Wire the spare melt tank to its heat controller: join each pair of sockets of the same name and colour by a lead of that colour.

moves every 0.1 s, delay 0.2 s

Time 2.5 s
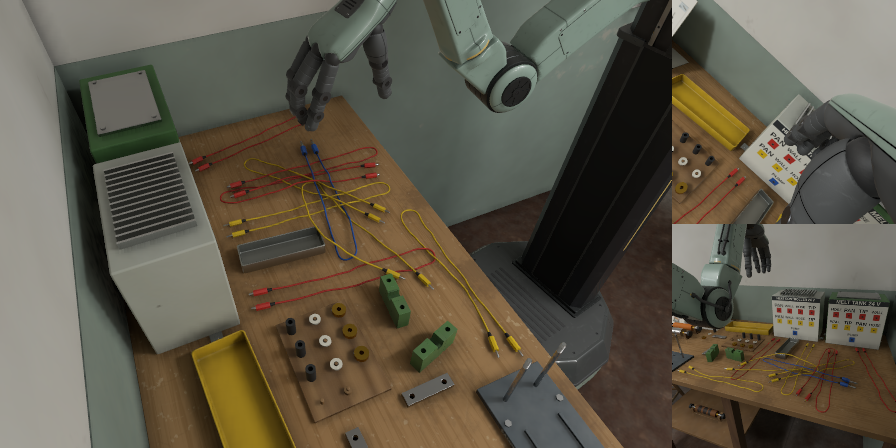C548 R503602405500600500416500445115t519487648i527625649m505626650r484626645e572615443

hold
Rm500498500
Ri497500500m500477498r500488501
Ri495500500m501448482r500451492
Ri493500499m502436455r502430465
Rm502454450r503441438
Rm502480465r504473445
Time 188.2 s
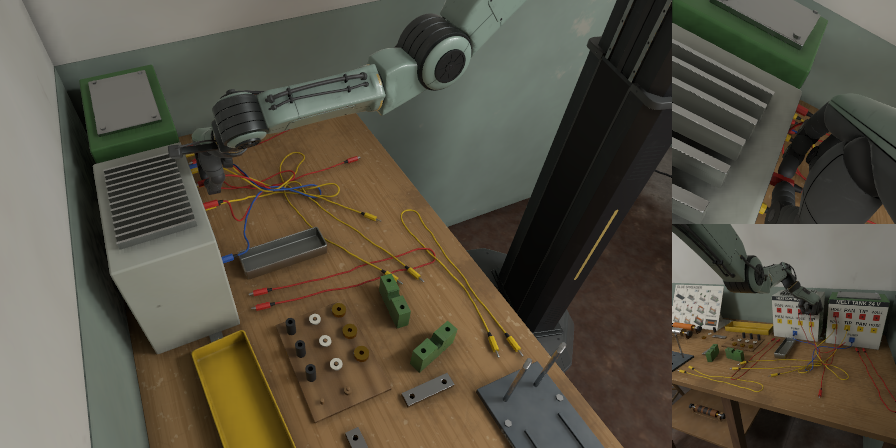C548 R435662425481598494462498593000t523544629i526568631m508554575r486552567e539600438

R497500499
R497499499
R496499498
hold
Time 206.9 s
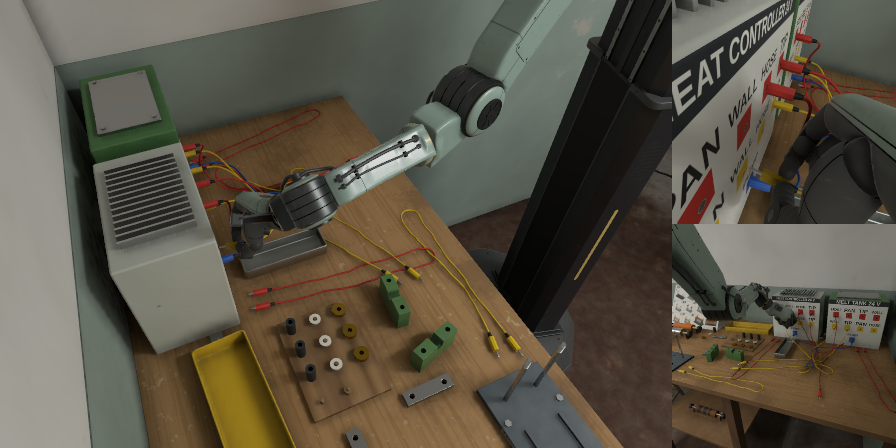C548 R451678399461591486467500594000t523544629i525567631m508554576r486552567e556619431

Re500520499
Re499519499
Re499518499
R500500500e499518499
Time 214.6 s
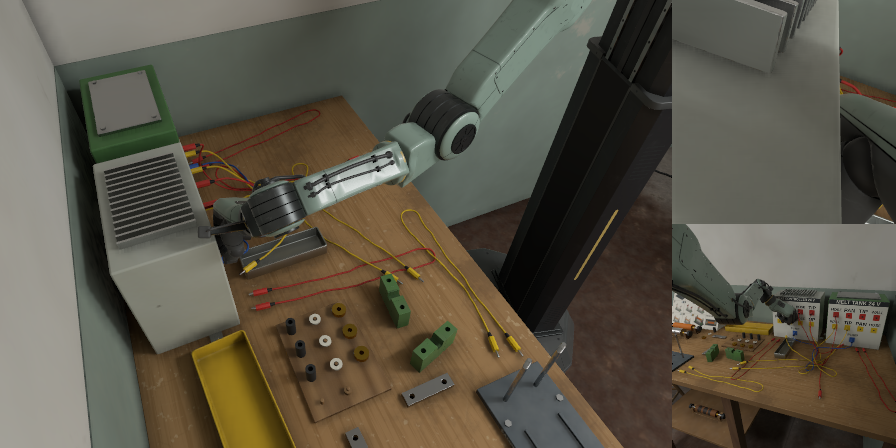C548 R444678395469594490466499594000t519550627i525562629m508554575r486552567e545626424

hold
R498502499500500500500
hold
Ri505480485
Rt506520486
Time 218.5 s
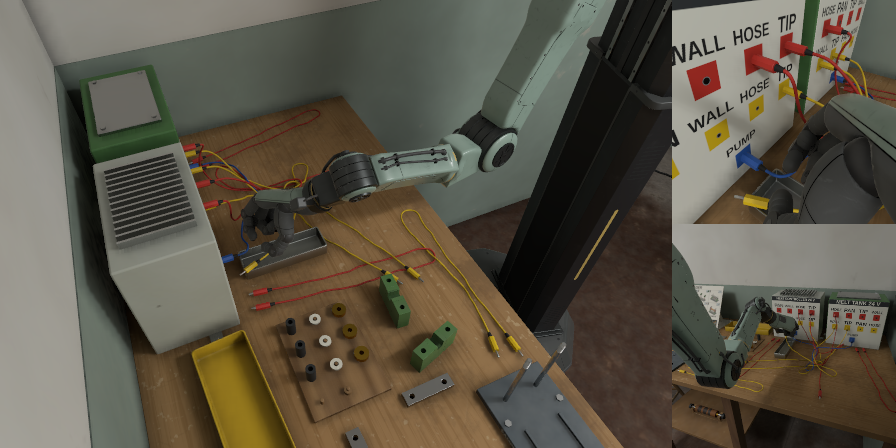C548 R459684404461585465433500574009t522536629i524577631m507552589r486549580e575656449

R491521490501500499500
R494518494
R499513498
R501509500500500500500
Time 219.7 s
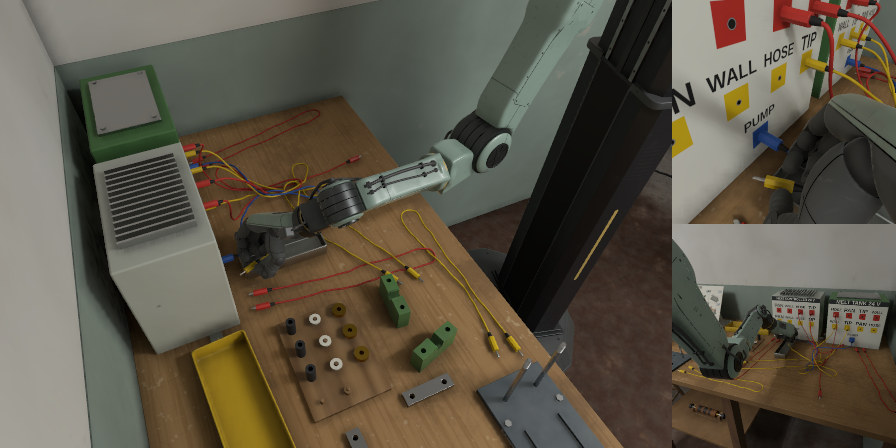C548 R455696399462587467433500574008t522537629i524576631m507552589r486549580e571653446

Ri500500499
Rt500502500
Rt500503500
Rt500504500
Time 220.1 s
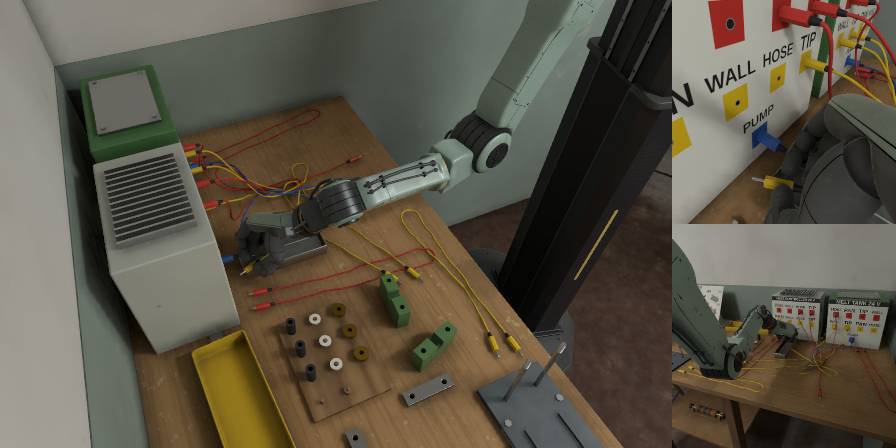C548 R455696399463587467433500574003t522541629i524575631m507552589r486549580e571653446

Rt500504500
Rt500503500
Rt500503500
Rt500503500
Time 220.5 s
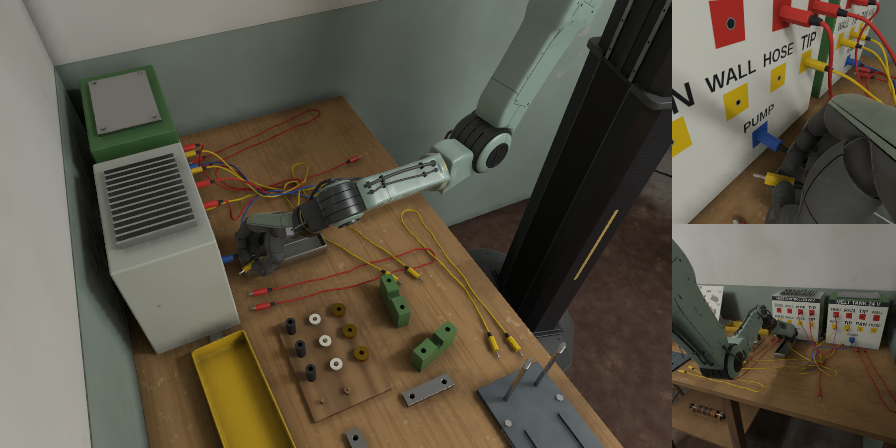C548 R455696399463587467433500574000t523545629i524575631m507552589r486549580e571653446

Rt500503500
Rt500503500
Rt500503500
Rt500501499i500497499
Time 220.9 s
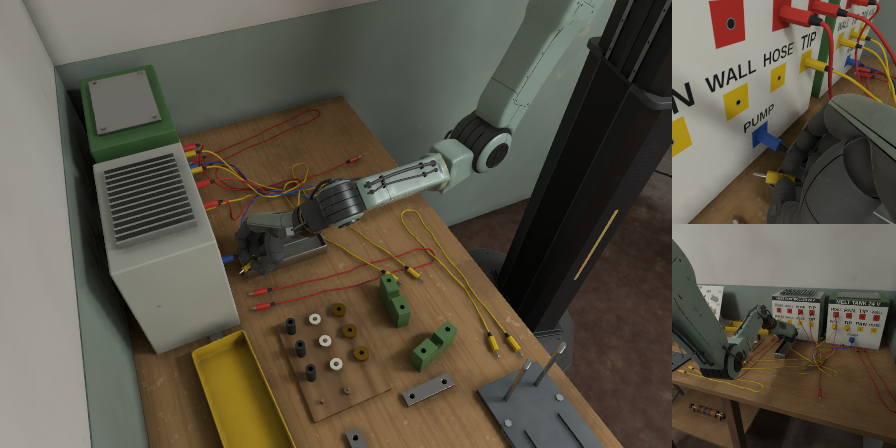C548 R455696399463587467433500574000t523548629i524575631m507552589r486549580e571653446

Rt500502497i500495498m501500498r500500498
Rt500503497i500494498m501500496r500500496
Ri501494498
Rt500505498i501494498m500500496r500500497
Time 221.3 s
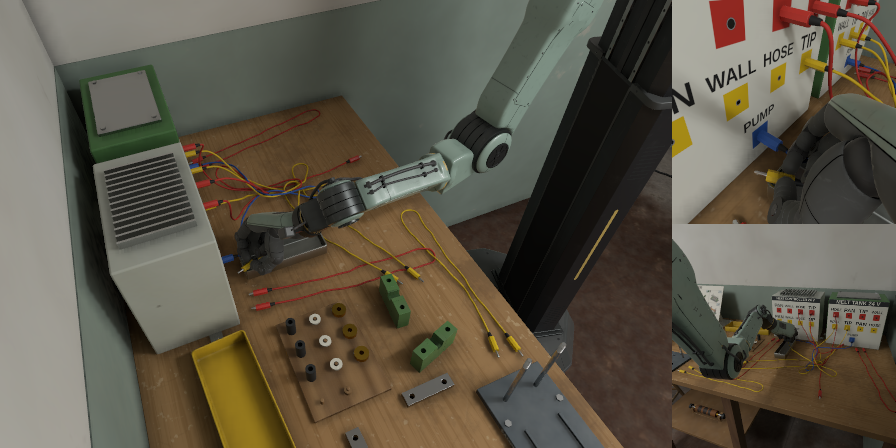C548 R455696399463587467433500574000t523549628i524574630m508552588r486549579e571653446

Rt501506497i501493497m500500496r500500497
Rm500500496r500500497
R501502500t501507496i501492496m500500497r500501497
R502497500500502499500
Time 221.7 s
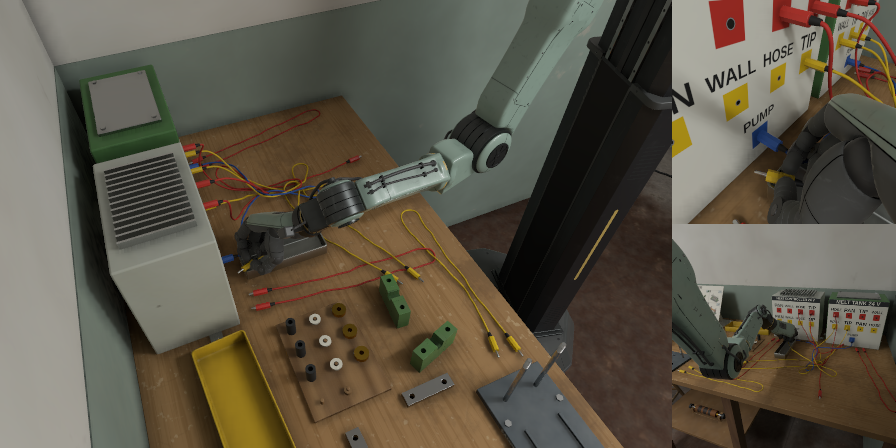C548 R455696399463587467433500574000t523549628i524574631m508553583r486549574e571653446

R502491500500504499500t501508496i502491496
R502486500500509499500
R501483501501514498500t501509495i502490496
R499482500502516498500m500501498r500501498
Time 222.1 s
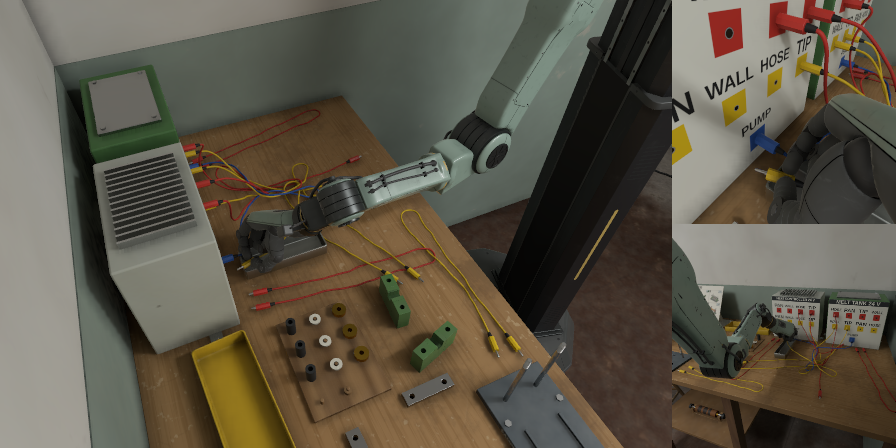C548 R456693399462587469437500577000t523549629i524574630m508553581r486550572e571653445

R496480498501516498500t501510494i501489495
R493479497501514498500t501511494m500501498r500501498
R491479496501512498500i502488494m500500499
R492482496501509498500t502512493
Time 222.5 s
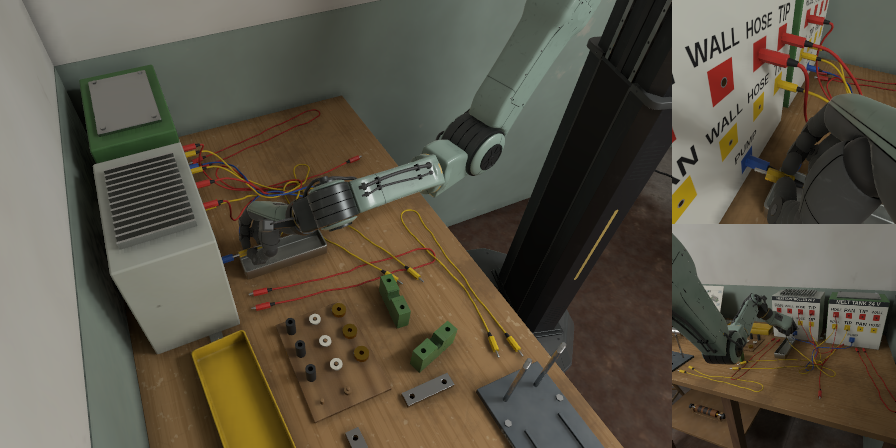C548 R455685400458588479457500590000t523549629i524573631m508554579r486551570e565648438

R494487497501506499500t502513492i503487493m500500499
R497494499500503499500t501509495i501491496m500500498r500501498
R499498500t501508495
hold
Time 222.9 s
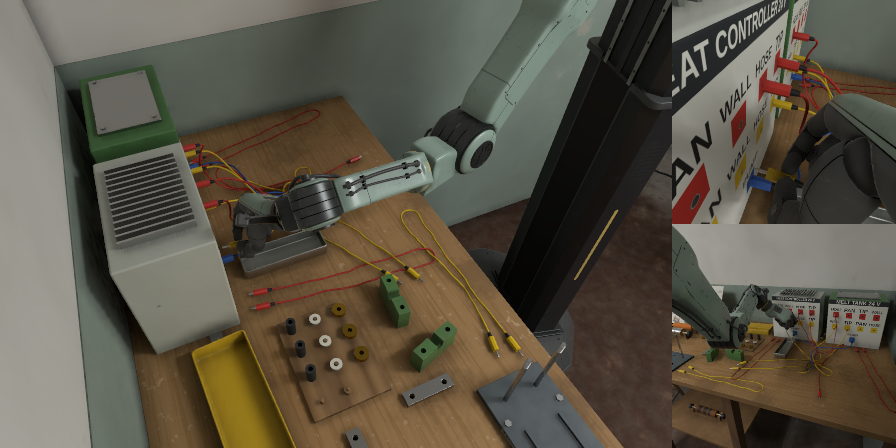C548 R451678398458589485468500595000t523549629i524573631m508554577r486551569e557640431

hold
hold
hold
R500500498501498499500
R499500497501497498500t501507496i502492496
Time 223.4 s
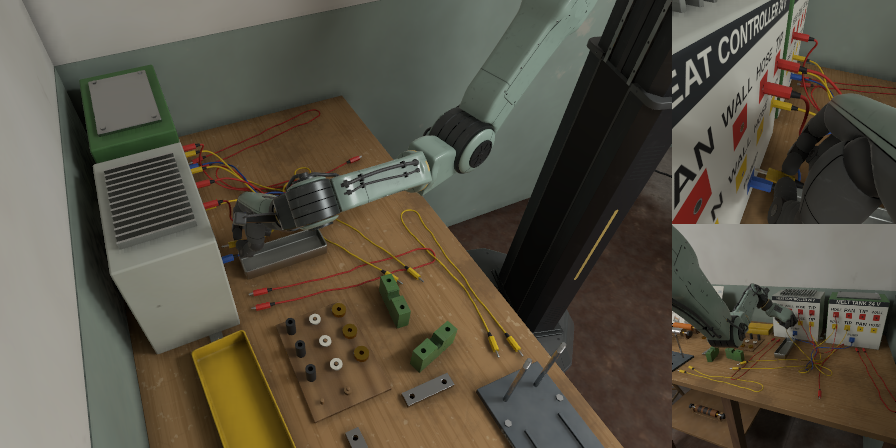C548 R451678398458589485468501595000t522549629i524573631m508554576r486552568e557640431

R499499496501496498500
R498499496501496498500i501493497
R497499497t501506497
R495500498500499499500
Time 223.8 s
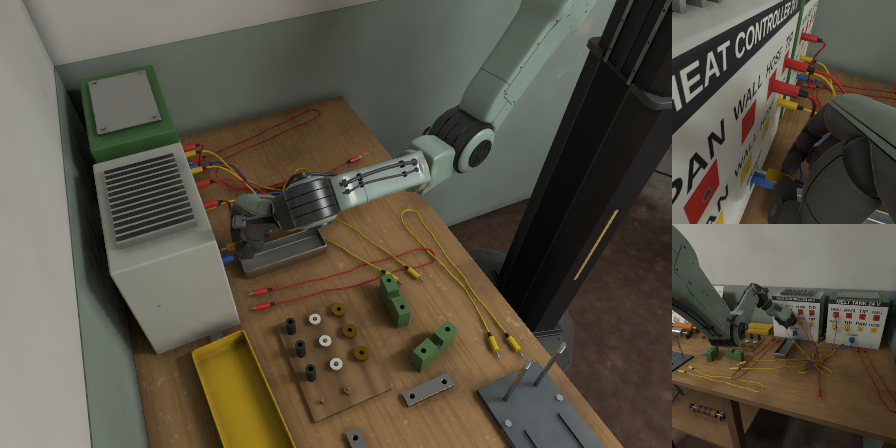C548 R451678397461591485463500593000t522549629i524573631m508554576r486552568e556639430

R494500497i501494497
R494499497
hold
Ri501493497
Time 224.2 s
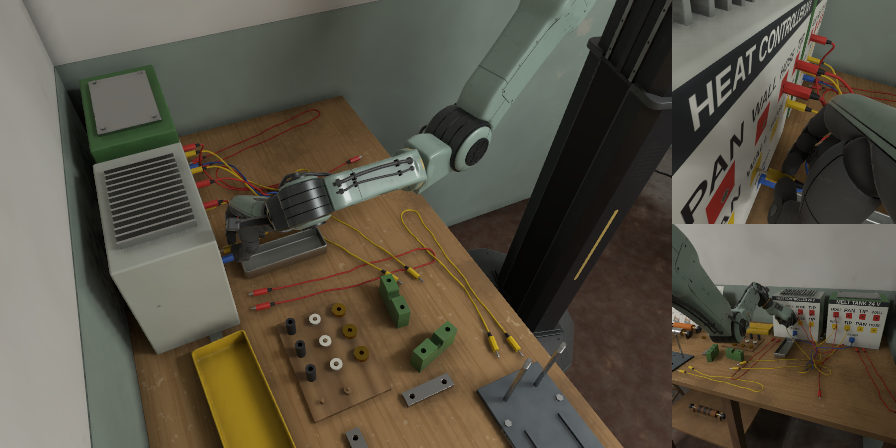C548 R449678396463591484462500592000t522549629i524573631m508554576r486552568e554638430

Rt501508496i501492496
Rt501509495i502491495
Rt501510494i502490494
Rt502511493i502488494
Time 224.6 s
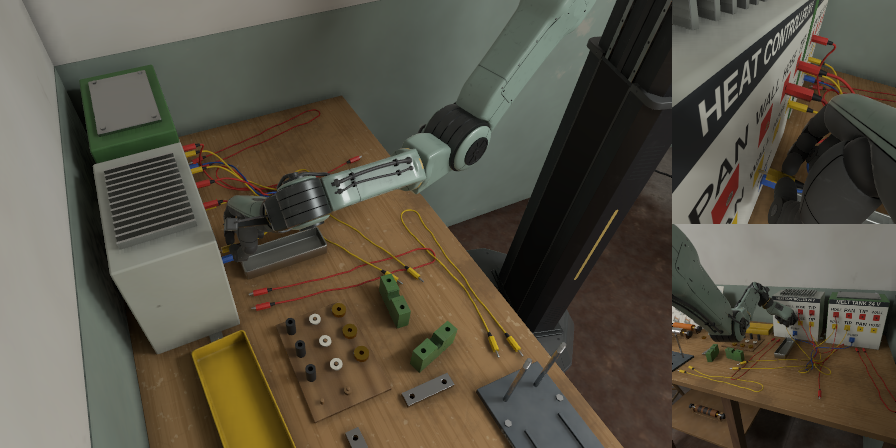C548 R449678396462591484462500592000t522549629i524573631m508554576r486552568e554637429

Rt501507496i501492496m500501499
Rt501505497i501494497
hold
hold
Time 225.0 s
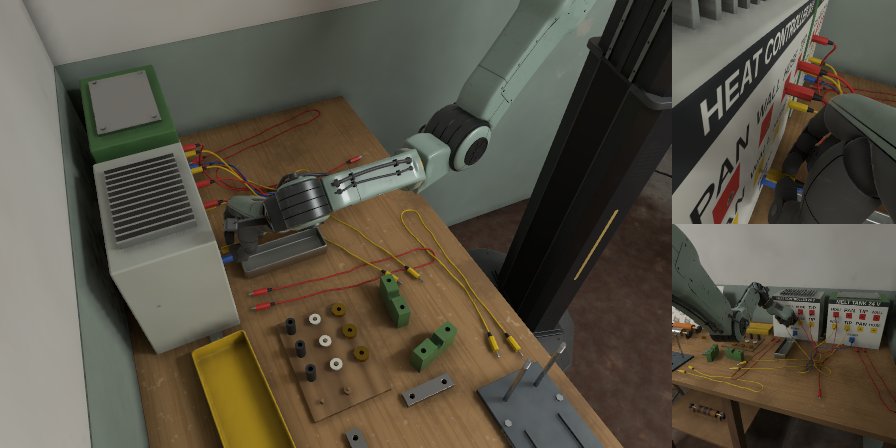C548 R449678395462591484462500592000t522549629i524573631m508554576r486552568e554637429

R500500500499500502500t501505498i501495498
R500501500498500504500t501504498i501496498
R500501500498500506500t501503498m500499501
R500500500497500507500i500497498m500499502r500499501
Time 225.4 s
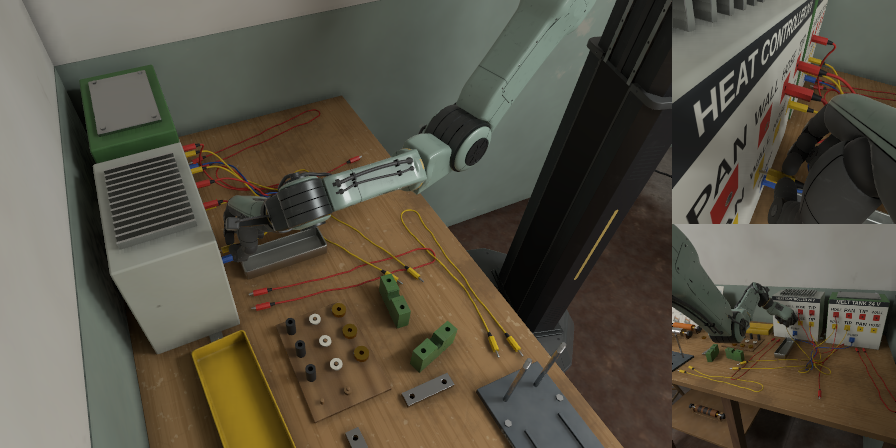C548 R448678395460590483462501592000t522549629i524573631m508555575r486552568e555638430

R500500500498500506500i500497499r500499502
R500501500499500504500t500503499m500500502
R500500499500500501500m500500502r500499502
R500499500500500498500t500502499m500499503r500499502
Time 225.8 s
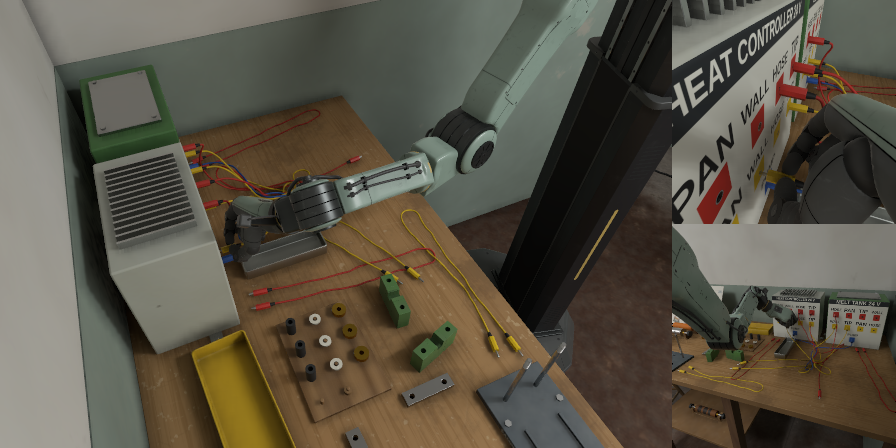C548 R448678395453586480462500592000t522548628i524573631m508554577r486551569e558641432

hold
Rm500500501
Rt501503498
hold
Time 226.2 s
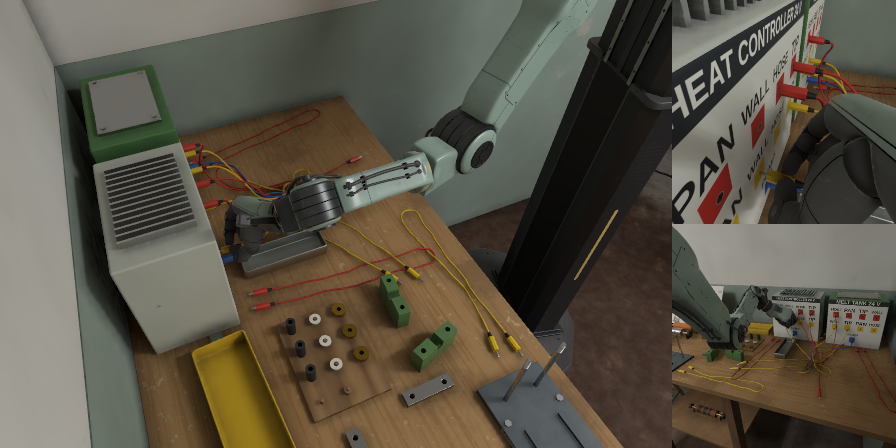C548 R448678395454586480462501592000t522548629i524573631m508553580r486550571e558641432

Rt501504498i501496498
Rt502509495i502491495
R500500499t502514492i503486492m500500499r500500499
Rt502513493i502487493m500501497r500501498
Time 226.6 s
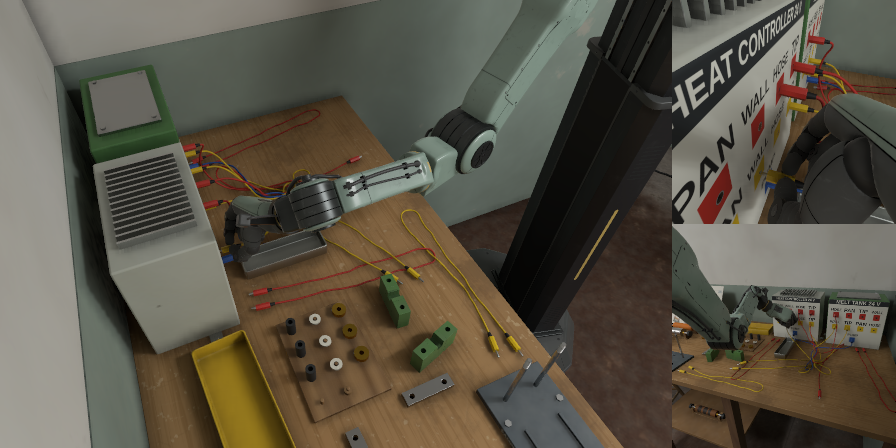C548 R448678395454586480462501592000t522548629i524573631m508553580r486550571e558641432

R499499499t502511494i502489494r500501497
R497499499m500501497
R495500498t502512493i502488494r500501498
R494500497t503515491i503485492
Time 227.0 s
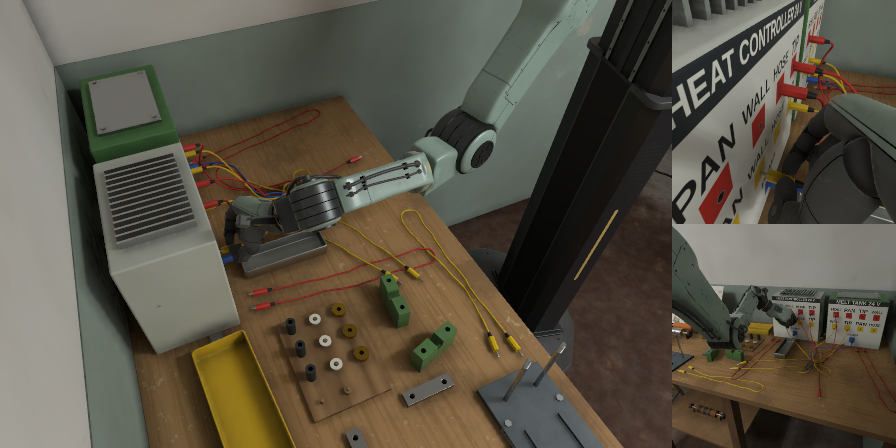C548 R448678395454586480462501592000t522549629i524573631m508554577r486551569e558641432

R494500497t503517490i503483491
R493499497t504519488i504481489
R492499496500500500500t505521487i505479487
R492500496t505523485i505477485
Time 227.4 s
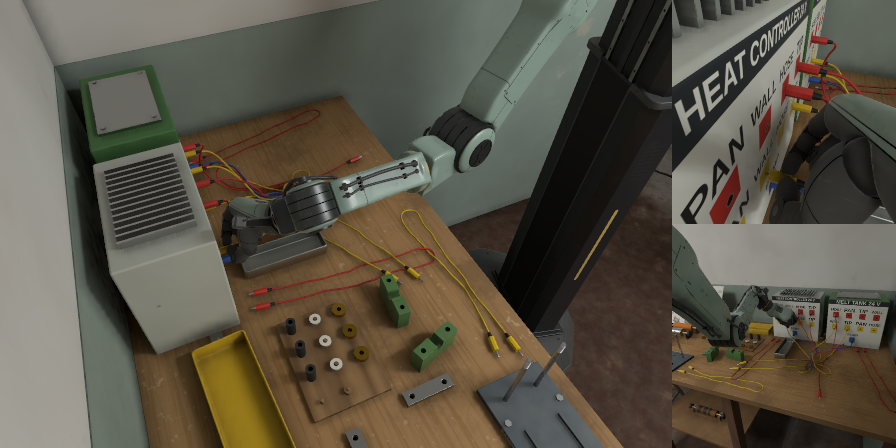C548 R447678395454586480462501592000t521549628i524573631m508554576r486552567e556640431

R492499496
R490499496t506522485
R489499495
hold
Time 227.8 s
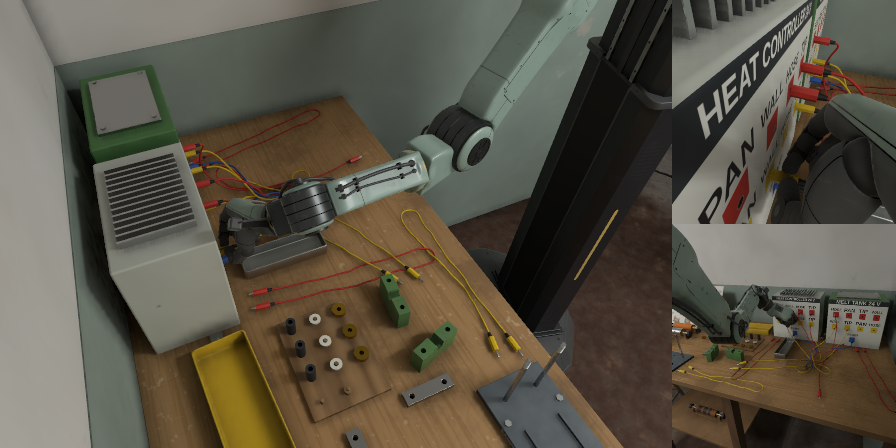C548 R446678394454587481463501593000t520550628i524574631m508554576r486552567e555638430

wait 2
R491499496
R490499495
R489499495
hold
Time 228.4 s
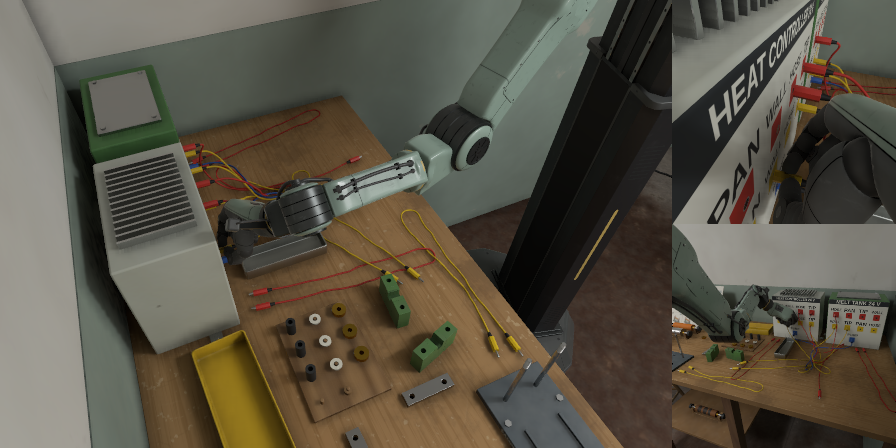C548 R445678394454587481463501593000t518550627i524574631m508554576r486552567e554637429

hold
R491499496
hold
R495500498
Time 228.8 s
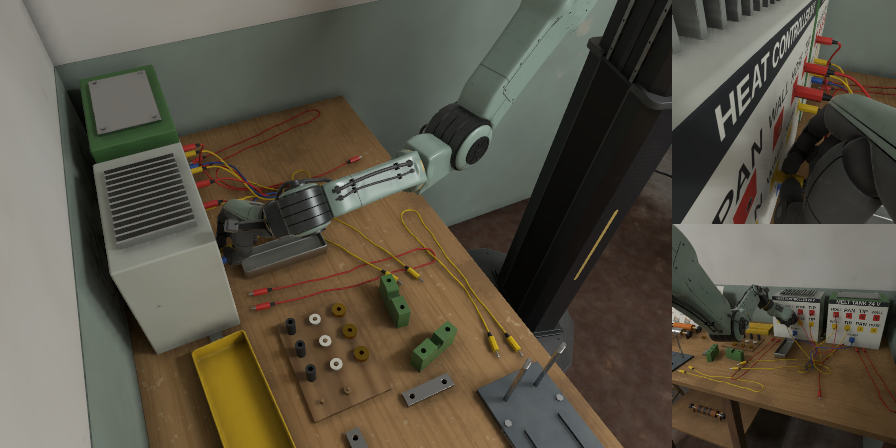C548 R445678394454587481463501593000t518550627i524574631m508554576r486552567e553637429

R499500500
R500500500
R501500500
hold
